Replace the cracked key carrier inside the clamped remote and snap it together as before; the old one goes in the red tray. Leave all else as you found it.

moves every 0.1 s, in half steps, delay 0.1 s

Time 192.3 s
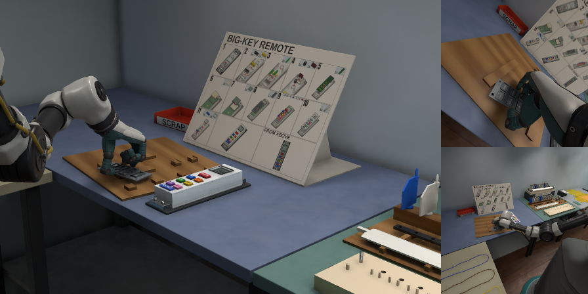C518 R446643630500600500562500578032t515514608i516579609m506544574r490540566l478539560e415596532

hold
Rt501505498i501495499
hold
hold
hold
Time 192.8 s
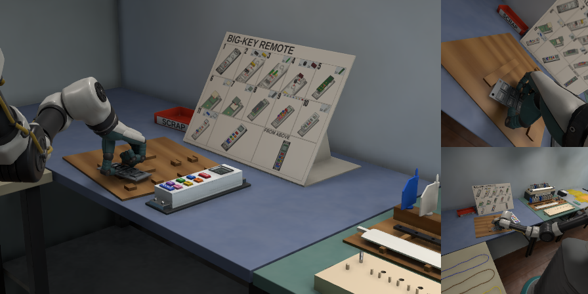C518 R446642630500600500562500578028t516517607i516576608m506544574r490540566l478539560e415596532

Rt500506499i501494498m500500498r500500498l501500498
Rt500509498i501490497m500500497r500500497
Rt500511497i501489496m500500497r500500497l501500497
Rm500500497r500500497
Rm500500497r500500497l501500497
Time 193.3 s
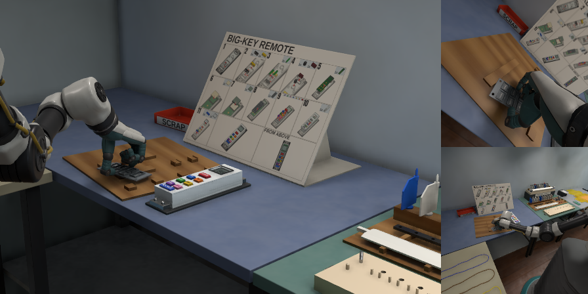C518 R446642630500600500562500578027t517518607i516577608m506544571r490540563l479539557e415596532

Rm500500497r500500497
Rm500500497r500500497l500500498
Ri502488496m500500497r500500497l500500498
R499488498
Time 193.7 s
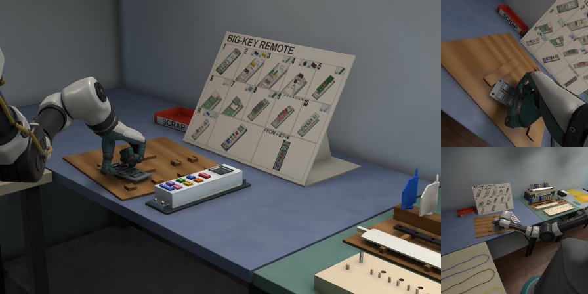C518 R446642630500600500562500578027t517518607i516577608m506544567r491540559l479539554e415596532

R499476498500498500500m500500497r500501498l500501498
R500454496
R507438492500494500500
R523442476500482500500m500501498r499501499l500501499
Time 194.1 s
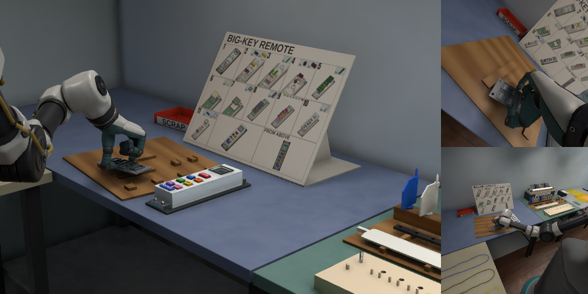C518 R447636629500600500561500579027t517518607i516577608m506544564r491541558l479540552e416596532

R541458459500468500500
R559478442500456500500
R570488433501448502500r500501499l500501499
R579496424499442503500
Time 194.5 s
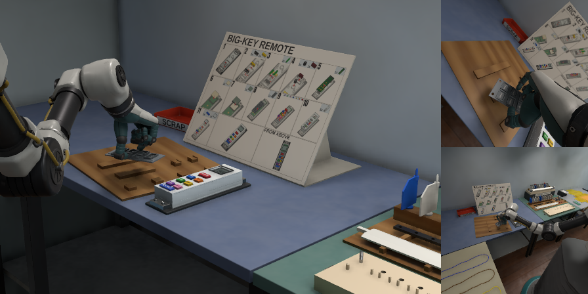C518 R457631620500600500538500592028t517518607i516577608m506545562r490541557l478542551e428602522

R581496423499440503500
R583496419498436501500
R583496419498436501500
R583496419499436503500
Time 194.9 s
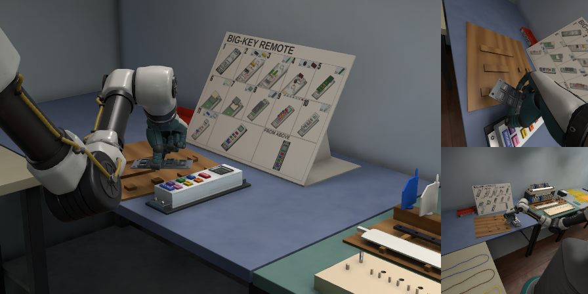C518 R473631604500600498497502600028t517518607i516577608m506545562r490542556l478542551e454601507

R583496419500438504500
R586496420500438504500
R586496420500438504500
R577496429500444504500
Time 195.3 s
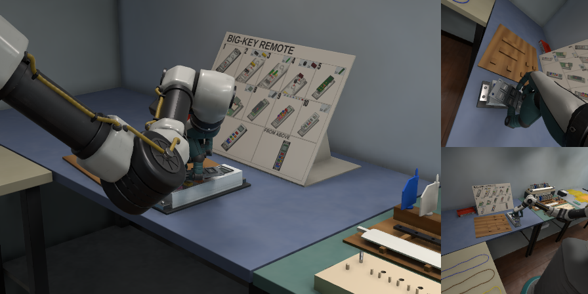C518 R489631589498600498456501590028t517518607i516577608m506545562r490542556l478542551e476588495

R566502438501452502500
R545520454501466502500
R529540470501478502500
R512548484498488501500
